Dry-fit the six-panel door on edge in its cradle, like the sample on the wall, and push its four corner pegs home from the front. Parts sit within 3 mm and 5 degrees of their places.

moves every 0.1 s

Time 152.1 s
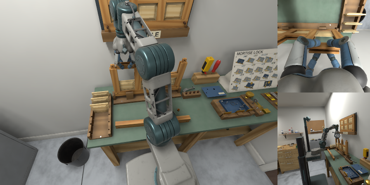C548 R483604397500600500419500559036t500473657i527500657m500528657r472500657e513557334 E491549

R500502500m498479490
R500511499m498479490
R500520499m498479490
R500524500m498479490
R500524500m498479490
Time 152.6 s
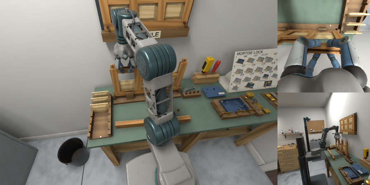C548 R482613397500600500419500559036t500473657i527500657m500528657r472500657e514556333 E491549

R500524500m498479490
R500524500m498479490
R500524500m498479490
R500524500m498479490
R500524500m498479490
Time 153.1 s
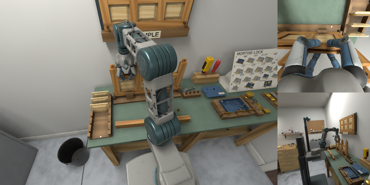C548 R482626397500600500419500559036t500473657i527500657m500528657r472500657e514556332 E491549

R500521500m497479490
R500512499m497479490
R500504499m497479490
Rm497479490
Rm497479490
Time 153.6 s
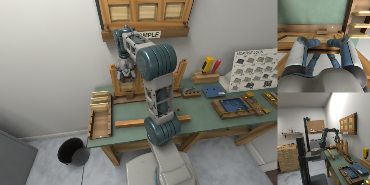C548 R482631397500600501419500559036t500473656i527500657m500528657r472500656e514556333 E491549

Rt500509496i485500493m498484493r517500492
R500501500t500503499i495500498m499495498r506500498
Rt500499500i501500500m500501500r499500500
Rt500497500i503500500m500503500r497500500
Rt500495500i505500500m500505500r495500500
Rt500493500i507500500m500506500r494500500
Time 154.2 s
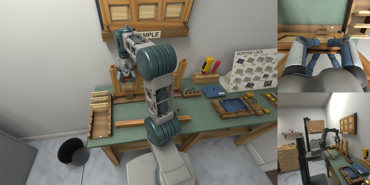C548 R482631397500600500419500559043t500470657i531500657m500532657r469500657e514556333 E491549

Rt500493501i507500500m500506500r493500501
Rt500496501i504500501m500503501r497500501
R500497500i501500500
R500486500t500501500m500499500
R500473500t500505500i495500500m500495500r505500500
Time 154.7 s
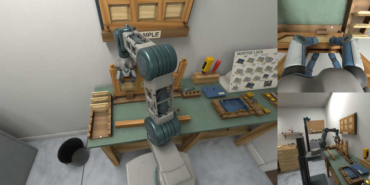C548 R482628397500600500419500559054t500463657i536500657m500537658r464500658e514556332 E491549

R500461500m500494500r505500500
R500454499t500505500i495500500r505500500
R501452496t500504499i494500498m500494498r506500498
R502454493t500501500i499500500m500499500r501500500
R501465488
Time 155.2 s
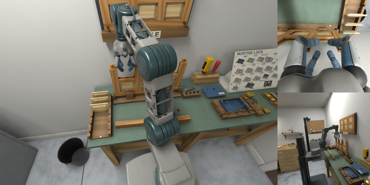C548 R483605396500600501419499559040t500470657i529500657m500529657r470500657e514556332 E491549

R500477484i501500501r499500501
R495488479
R490497476
R479504476
R469509478
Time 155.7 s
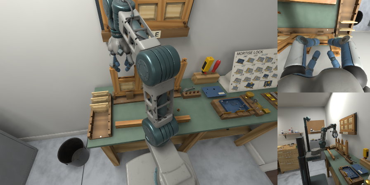C548 R478599385500600501419499559042t500469657i531500658m500531658r469500658e513554324 E491549

R462517480
R460524481499501500500
R462530482
R465533482500500500500
R468536483
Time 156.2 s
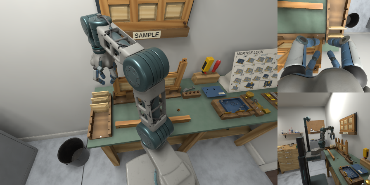C548 R458613374501600500420501560042t500469657i531500658m500531658r469500658e505554320 E491549

R469538484
R471540485
R474541486
R479543488
R483542491
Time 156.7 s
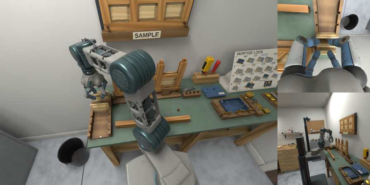C548 R443635366501600500420501560042t500469657i531500658m500531658r469500658e496556320 E491549

R490535495
R496526497
R499513499
R500504500
hold
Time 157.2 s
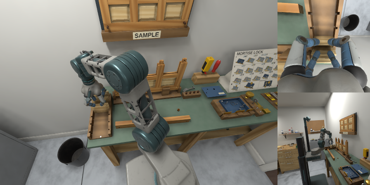C548 R440647365500600500420500560042t500469657i531500658m500531658r469500658e493557322 E491549

hold
R500507500
R500515500
R500518500
R501517500
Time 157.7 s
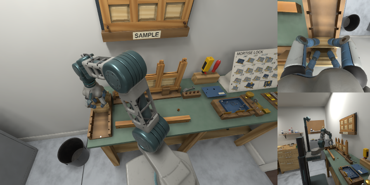C548 R440652365500600500420500560042t500469657i531500658m500531658r469500658e491558323 E491549

R500516500
R500515500
hold
R500502500
R500500500
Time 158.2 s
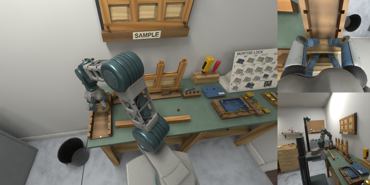C548 R440658365500600500420500560042t500469657i531500658m500531658r469500658e490559324 E491549

Rt500505500i495500500m500495500r505500500
hold
Rt500505500i495500500m500495500r505500500
Rt500505500i495500500m500495500r505500500
Rt500505500i495500500m500495500r505500500
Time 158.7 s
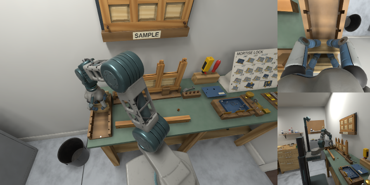C548 R440658365500600500420500560031t500475657i525500658m500525658r475500658e490559324 E491549

Rt500505500i495500500m500495500r505500500
Rt500500499i495500500m500499500r501500500
Rt500505497i492500496m500491496r509500496
Rt500511494i484500491m500483491r517500491
Rt500515493i478500487m500476487r524500487
R500497500m500478488r522500488
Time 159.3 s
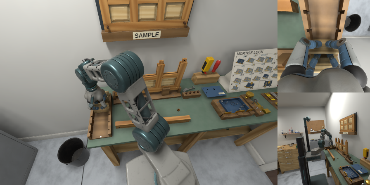C548 R440658365500600500420500560023t500479656i520500657m500521657r479500657e490559324 E491549

R500486500i480500489
R500475500
R501471500
R500474500
R500485500
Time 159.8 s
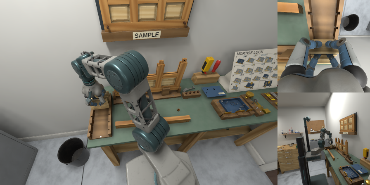C548 R440647365500600500420500560022t500480656i520500657m500521657r479500657e493557322 E491549

R500494500
hold
hold
R501488501
R503473503
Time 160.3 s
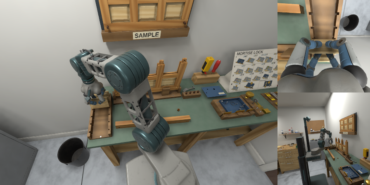C548 R440643365500600500420500560022t500480656i520500657m500521657r479500657e494557321 E491549

R508461508
R513455513
R519454518
R522455519
R524454516
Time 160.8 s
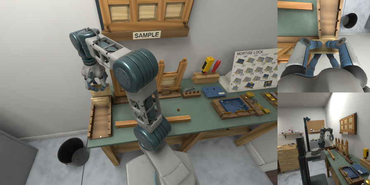C548 R448620372500600500420500560022t500480656i520500657m500521657r479500657e500555321 E491549

R523453513
R523452509
R523453508
R524457510
R525462513500499500500
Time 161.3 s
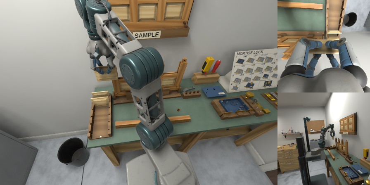C548 R460595377500600500420499560022t500480656i520500657m500521657r479500657e503555325 E491549

R526471514502499501500
R527478516505500503500
R532481521508500504500t500512494
R536484527509500504500
R533492527506500502500
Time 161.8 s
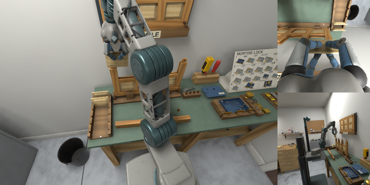C548 R476583388494599510420489558022t500480656i520500657m500521657r479500657e511555328 E491549

R524499523503500500500
R512506515500500499500
R504512508497500498500
R499514505495500497500
R498514504495500497500
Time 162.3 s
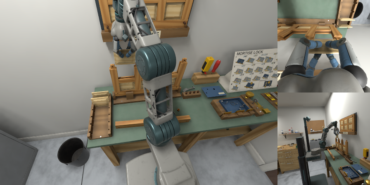C548 R483586395495599509419491558022t500480656i520500657m500521657r479500657e513557333 E491549

R499509503
hold
hold
hold
R499502500499500500500
